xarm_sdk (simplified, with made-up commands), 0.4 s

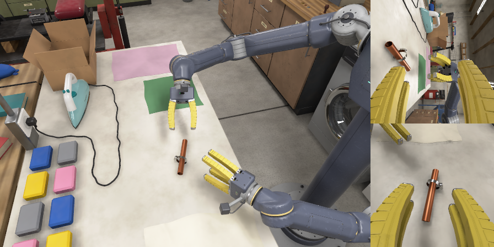R 671 -347 995, 40 70 -59, 87 -50 0, 59. L 688 -150 1014, 31 -95 -8, 6 -6 100, 79. Camera 964 216 1698, -33 -60 -73, -87 50 -3
right.set_servo_cartesian([670.5, -347.4, 995.3, 179.8, -53.5, 60.2])
right.set_gripper_position(458)
left.set_servo_cartesian([688.2, -150.3, 1014.1, 94.6, 2.3, 18.2])
left.set_gripper_position(608)

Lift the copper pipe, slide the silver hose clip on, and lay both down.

right.set_servo_cartesian([669.7, -349.5, 997.6, 179.9, -53.6, 60.2])
right.set_gripper_position(450)
left.set_servo_cartesian([688.2, -150.3, 1014.0, 94.7, 2.3, 18.2])
left.set_gripper_position(602)
